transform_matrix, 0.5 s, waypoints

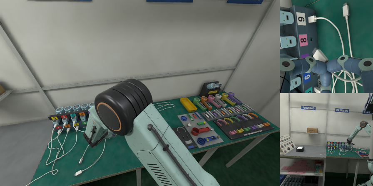R 544 125 93, 57 -38 -72, -39 65 -65, 0, tips 0 -7 131, 8 4 132, -8 4 132. Base. Camera 50 169 731, 71 -38 -59, -47 -88 0
matrix: -0.721 -0.390 0.573 0.544 -0.657 0.650 -0.383 0.125 -0.223 -0.652 -0.725 0.093; gripper: 0.000; thumb: 0.000 -0.007 0.131; index: 0.008 0.004 0.132; middle: -0.008 0.004 0.132
base: 0.000 0.000 0.000

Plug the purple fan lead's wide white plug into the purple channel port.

matrix: -0.291 -0.656 0.696 0.599 -0.957 0.193 -0.217 0.133 0.008 -0.729 -0.684 0.051; thumb: 0.000 -0.003 0.128; index: 0.000 0.000 0.126; middle: 0.001 0.000 0.126
